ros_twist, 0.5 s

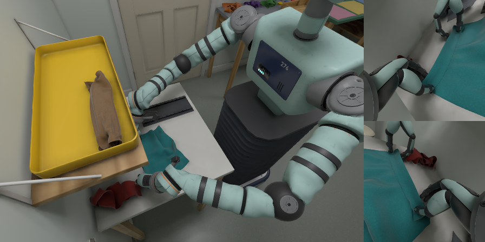R 619 -84 18, -7 12 -99, 87 50 0, 22, tips 13 22 104, 18 57 105, 3 57 105. L 619 92 18, -7 -12 -99, -87 50 0, 21, tips 13 -23 105, 18 -56 105, 4 -56 105. Base. Camera 613 335 709, -26 -53 -80, -91 41 3

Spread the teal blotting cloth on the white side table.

right_twist: {linear: {x: -0.005, y: 0.000, z: 0.048}, angular: {x: 0.00, y: 0.00, z: 0.00}}
right_gripper: {position: 0.026}
right_thumb: {thumb_x: 0.000, thumb_y: 0.000, thumb_z: 0.000}
right_index: {index_x: 0.000, index_y: 0.000, index_z: 0.000}
right_middle: {middle_x: 0.000, middle_y: 0.000, middle_z: 0.000}
left_twist: {linear: {x: -0.007, y: 0.000, z: 0.050}, angular: {x: 0.00, y: 0.00, z: 0.00}}
left_gripper: {position: 0.026}
left_thumb: {thumb_x: 0.000, thumb_y: 0.000, thumb_z: 0.000}
left_index: {index_x: 0.000, index_y: 0.000, index_z: 0.000}
left_middle: {middle_x: 0.000, middle_y: 0.000, middle_z: 0.000}
cmd_vel: {linear: {x: 0.000, y: 0.000}, angular: {z: 0.000}}
